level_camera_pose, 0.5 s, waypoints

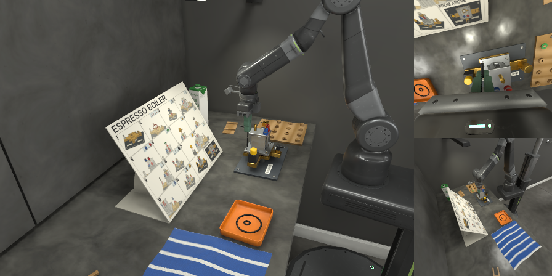R 143 502 1030, 1 100 1, 49 -1 87, 4. Base. Camera 664, -2 46 89, 100 4 0
R536625508501600501549499587004 B500500500

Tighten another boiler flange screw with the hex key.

R536626507499600501437499578000
